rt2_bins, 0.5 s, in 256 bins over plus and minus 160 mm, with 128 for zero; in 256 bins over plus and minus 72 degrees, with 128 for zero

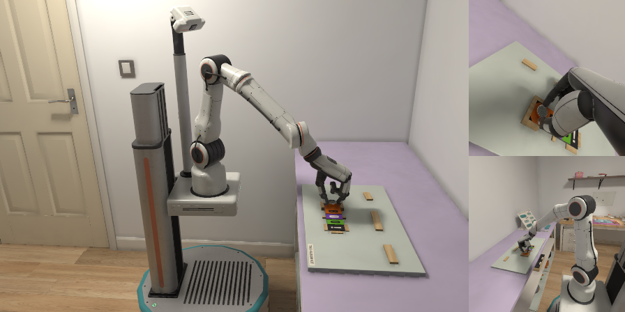R 552 -237 57, 0 0 -100, 100 -3 0, 12, tips 17 43 177, 23 89 178, 10 63 99, -14 59 88, -31 57 79. Base. Camera 324 -1570 770, -9 92 -37, 100 8 -3

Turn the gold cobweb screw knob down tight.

0 128 128 128 128 128 128 223 118 122 129 137 134 129 128 128 128 128 128 128 128 128 128 128 128 128
